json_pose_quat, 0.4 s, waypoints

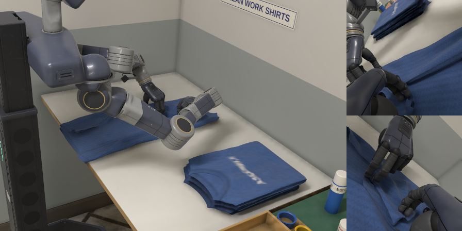R 574 -26 828, 2 27 -96, 6 96 27, 31, tips 15 24 124, 24 70 125, 6 70 125, -10 40 66, -21 39 60. L 468 62 828, 1 -3 -100, -35 94 -4, 32, tips 15 -23 124, 24 -70 126, 6 -70 126, -10 -40 66, -21 -39 60. Base. Camera -379 -1302 1692, 51 72 -47, 84 -54 7
{"right": {"position": [0.574, -0.026, 0.828], "rotation": [0.004, 0.032, 0.990, 0.136], "gripper": 0.031, "thumb": [0.015, 0.024, 0.124], "index": [0.024, 0.070, 0.125], "middle": [0.006, 0.070, 0.125], "ring": [-0.010, 0.040, 0.066], "little": [-0.021, 0.039, 0.060]}, "left": {"position": [0.468, 0.062, 0.828], "rotation": [0.002, -0.176, 0.984, -0.018], "gripper": 0.032, "thumb": [0.015, -0.023, 0.124], "index": [0.024, -0.070, 0.126], "middle": [0.006, -0.070, 0.126], "ring": [-0.010, -0.040, 0.066], "little": [-0.021, -0.039, 0.060]}, "base": [0.000, 0.000, 0.000]}

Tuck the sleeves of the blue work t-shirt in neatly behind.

{"right": {"position": [0.562, -0.074, 0.908], "rotation": [0.008, 0.166, 0.983, 0.083], "index": [0.024, 0.071, 0.125], "middle": [0.007, 0.071, 0.125], "ring": [-0.010, 0.041, 0.065], "little": [-0.021, 0.039, 0.059]}, "left": {"position": [0.471, 0.094, 0.916], "rotation": [0.009, -0.257, 0.966, -0.041], "middle": [0.006, -0.071, 0.126]}}
